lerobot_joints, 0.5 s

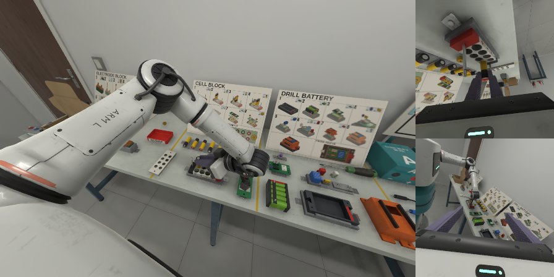R joints -19 51 65 113 -44 94 -59, 309 -356 339, 44 87 -21, 89 -38 26, 128. L joints 102 6 -131 93 -99 102 -20, 475 242 75, 19 80 -57, -97 23 0, 20. Torso joints 386. Base. Head 27 40. Camera 146 39 514, 68 35 -64, 46 -89 0
{"right_j1.pos": -19.1, "right_j2.pos": 50.9, "right_j3.pos": 65.3, "right_j4.pos": 112.6, "right_j5.pos": -43.5, "right_j6.pos": 93.9, "right_j7.pos": -59.3, "right_grip.pos": 100, "left_j1.pos": 101.6, "left_j2.pos": 6.4, "left_j3.pos": -130.9, "left_j4.pos": 92.8, "left_j5.pos": -98.7, "left_j6.pos": 102.1, "left_j7.pos": -19.9, "left_grip.pos": 15, "t1.pos": 385.6, "forward.pos": 0.0, "left.pos": 0.0, "turn_left.pos": 0.0, "pan.pos": 27.1, "tilt.pos": 39.9}

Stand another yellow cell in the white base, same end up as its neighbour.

{"right_j1.pos": -19.1, "right_j2.pos": 50.8, "right_j3.pos": 65.4, "right_j4.pos": 112.6, "right_j5.pos": -43.5, "right_j6.pos": 93.9, "right_j7.pos": -59.3, "right_grip.pos": 100, "left_j1.pos": 101.6, "left_j2.pos": 6.4, "left_j3.pos": -130.9, "left_j4.pos": 92.7, "left_j5.pos": -98.7, "left_j6.pos": 102.1, "left_j7.pos": -19.9, "left_grip.pos": 27, "t1.pos": 385.7, "forward.pos": 0.0, "left.pos": 0.0, "turn_left.pos": 0.0, "pan.pos": 27.0, "tilt.pos": 39.9}
